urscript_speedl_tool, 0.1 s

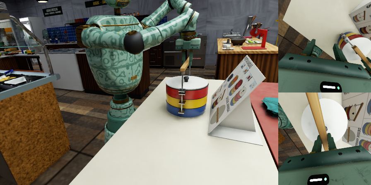R 230 189 807, 0 100 0, 92 0 -40, 19. L 281 124 1084, 1 100 0, 12 0 -99, 60. Base. Camera 446, -3 38 93, 100 7 0

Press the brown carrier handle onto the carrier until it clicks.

speedl(in_tool([0.006, 0.002, 0.028, 0.00, 0.00, 0.00]), a=5) # right
rq_move(255) # right
speedl(in_tool([0.000, 0.000, 0.000, 0.00, 0.00, 0.00]), a=5) # left
rq_move(116) # left
set_base([0.000, 0.000, 0.00])
